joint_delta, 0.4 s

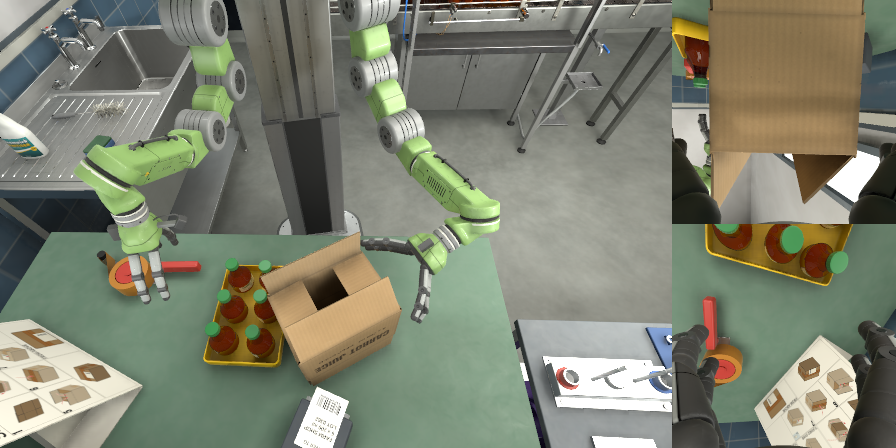R joints 17 -7 76 55 57 -145 35, 537 -340 248, 20 -7 -98, 98 10 19, 126, tips 19 -78 144, 18 77 144, -18 78 144, -18 -77 144. L joints 20 11 36 48 104 -112 -139, 622 144 194, 32 -87 -38, 94 35 0, 126, tips 19 101 127, 18 -103 129, -18 -101 130, -18 101 129. Torso joints 827. Base. Camera 942 25 897, -58 4 -82, 13 99 -5

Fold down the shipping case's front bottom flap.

Rt500500500i500500500m500500500r500500500 L467511486498480542487500t500499500i500501500m500501500r500499500 B500500500
